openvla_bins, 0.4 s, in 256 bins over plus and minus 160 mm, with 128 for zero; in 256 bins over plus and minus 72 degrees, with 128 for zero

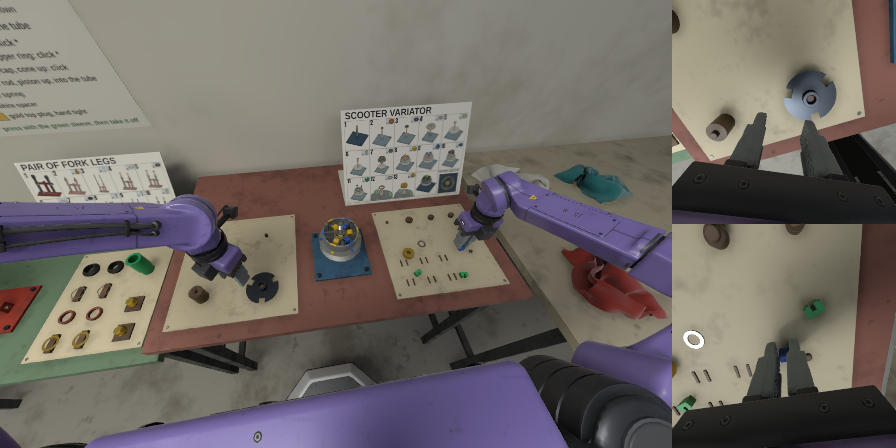R 374 54 686, 0 61 80, 99 -13 10, 13. L -239 120 542, 0 59 80, 93 30 -22, 42. Base. Head -9 53. Camera 605, 0 -61 -80

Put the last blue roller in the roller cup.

126 116 112 128 129 129 0 128 128 128 128 128 128 113 128 128 128 128 128
